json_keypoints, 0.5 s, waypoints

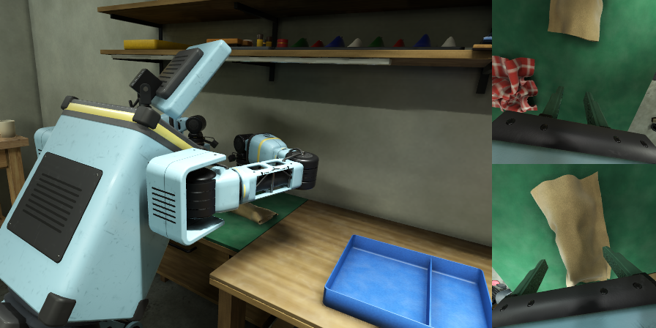R 525 -86 69, 0 0 -100, 100 -7 0, 104. L 525 153 110, -1 -5 -100, -100 5 0, 39. Base. Camera -428 -712 513, 81 53 -27, 56 -83 5
{"right": {"points": [524.4, -85.6, 189.3, 462.8, -81.3, 69.1, 586.8, -89.9, 69.5]}, "left": {"points": [526.0, 159.1, 229.7, 495.8, 154.3, 110.0, 554.5, 151.3, 109.8]}, "base": [0.0, 0.0, 0.000]}

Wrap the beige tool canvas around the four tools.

{"right": {"points": [523.8, -85.2, 150.8, 462.3, -80.8, 30.5, 586.3, -89.4, 31.0]}, "left": {"points": [525.8, 159.3, 229.8, 495.6, 154.4, 110.1, 554.3, 151.5, 109.8]}, "base": [0.0, -0.1, 0.000]}
